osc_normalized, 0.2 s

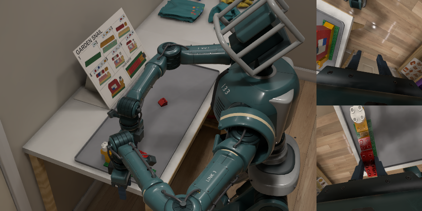R 420 125 109, 0 -1 -100, -20 -98 1, 30. L 380 315 140, 0 1 -100, -4 100 1, 46. Base. Camera 73 1073 1188, 19 -73 -65, -97 -25 -1

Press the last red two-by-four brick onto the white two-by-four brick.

[0.001, -0.003, -0.040, 0.000, 0.000, 0.000, 0.65, 0.000, 0.000, 0.000, 0.000, 0.000, 0.000, 0.17, 0.000, 0.000, 0.000]
